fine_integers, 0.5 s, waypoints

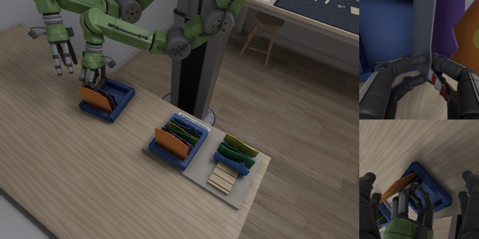R 487 -258 979, 31 35 -88, -56 -68 -47, 126, tips 19 -74 147, 18 74 147, -18 74 147, -18 -74 147. L 464 -174 897, 40 7 -91, 90 13 41, 0, tips 20 17 147, 18 4 139, -18 3 140, -18 17 147. Base. Camera 811 417 1574, -50 -26 -82, -54 84 6
48689,-25752,97868,-25212,9126,-2462,12610,1888,-7416,14712,1842,7365,14693,-1842,7437,14685,-1842,-7398,14665,46353,-17415,89656,18528,21494,4693,0,1987,1721,14650,1842,428,13902,-1842,331,14046,-1842,1707,14730,0,0,0

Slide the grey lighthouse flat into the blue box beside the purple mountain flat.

48691,-25755,97867,-25227,9128,-2469,12610,1881,-7406,14716,1842,7360,14710,-1842,7427,14692,-1842,-7455,14694,46365,-17398,89625,18523,21497,4683,972,1880,2176,14706,1842,-274,14371,-1842,-369,14514,-1842,2039,14652,-12,1,0
